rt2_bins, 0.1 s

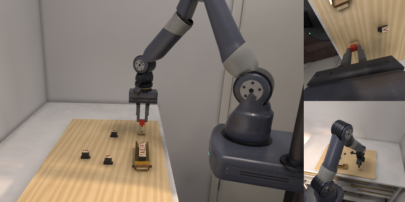R 451 -94 891, 1 0 -100, 96 28 1, 21. Base. Camera 188 870 1269, 22 -93 -29, -97 -24 4

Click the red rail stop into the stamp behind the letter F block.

0 123 146 131 128 128 128 255 128 128 128
